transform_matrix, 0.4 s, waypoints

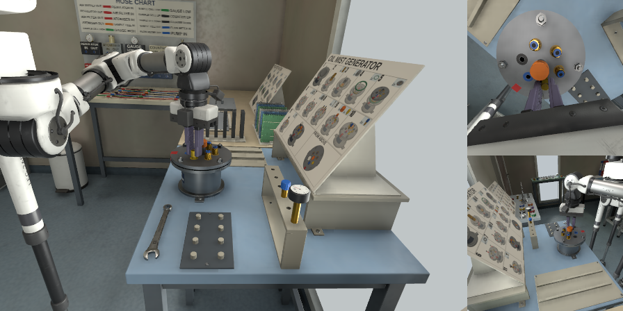R 566 48 973, 0 1 -100, 73 -68 0, 14. Camera 485 -579 1237, 26 88 -40, 96 -27 5
matrix: 0.679 0.734 0.001 0.566 0.734 -0.679 0.007 0.048 0.006 -0.004 -1.000 0.973; gripper: 0.014

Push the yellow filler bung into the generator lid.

matrix: 0.680 0.733 -0.005 0.566 0.733 -0.680 0.003 0.048 -0.001 -0.006 -1.000 0.953; gripper: 0.000
